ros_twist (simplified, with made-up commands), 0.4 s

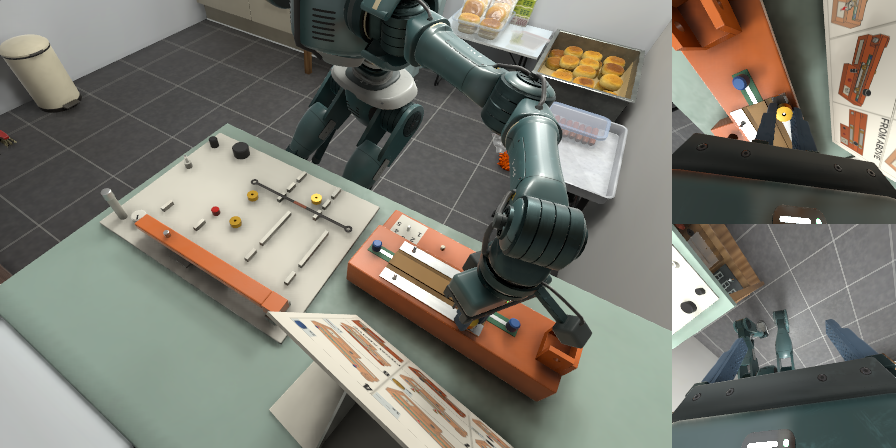R 357 -214 268, 0 0 -100, 0 -100 0, 110. L 358 697 82, -1 0 -100, 94 -33 -1, 20. Base. Camera 649 726 561, -41 -46 -79, -77 64 2

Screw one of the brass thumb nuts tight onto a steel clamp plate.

right_twist: {linear: {x: 0.000, y: 0.000, z: 0.000}, angular: {x: 0.00, y: 0.00, z: 0.00}}
right_gripper: {position: 0.110}
left_twist: {linear: {x: 0.000, y: 0.000, z: 0.000}, angular: {x: 0.01, y: 0.00, z: 1.25}}
left_gripper: {position: 0.031}
cmd_vel: {linear: {x: 0.000, y: 0.000}, angular: {z: 0.000}}
